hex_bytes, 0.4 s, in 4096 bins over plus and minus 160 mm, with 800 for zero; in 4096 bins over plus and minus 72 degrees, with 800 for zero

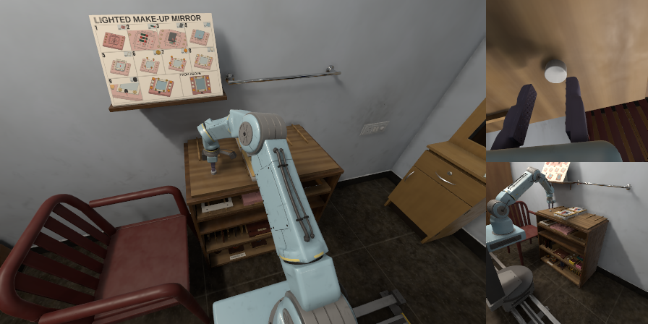R -135 593 634, -3 100 -2, 12 -1 -99, 35. Base. Head -14 41. Camera 1436, 0 66 75, 100 0 0

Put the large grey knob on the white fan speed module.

80580D81080C82375C824800800800800800
